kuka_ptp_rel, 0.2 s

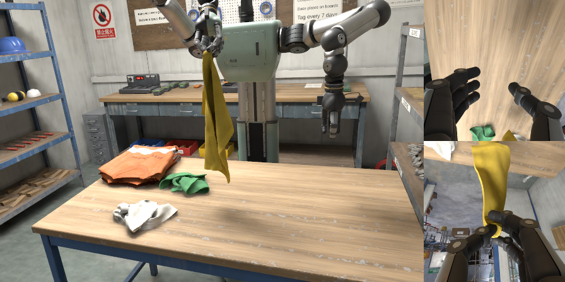R joints 135 18 -104 98 -67 5 69, 624 5 1370, 62 17 -76, -26 97 0, 1, tips 0 -5 143, 23 0 143, 0 14 148, -23 1 144. L joints 120 60 -129 105 -74 11 -44, 495 393 1064, 0 0 -100, 100 9 0, 45, tips 0 32 145, 23 -31 146, 0 -31 147, -23 -31 147. Torso joints 850. Base. Camera 1659 375 1449, -88 -33 -33, -32 94 -8

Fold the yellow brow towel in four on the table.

R: PTP_REL {A1 0.06, A2 0.30, A3 0.03, A4 0.29, A5 0.00, A6 -0.03, A7 0.02}
R: GRIP(0.0)
L: PTP_REL {A1 0.07, A2 -0.04, A3 0.07, A4 0.25, A5 -0.09, A6 -0.05, A7 0.27}
L: GRIP(44.3)
SET_base({forward -1.1, left 40.8, turn_left 0.09})
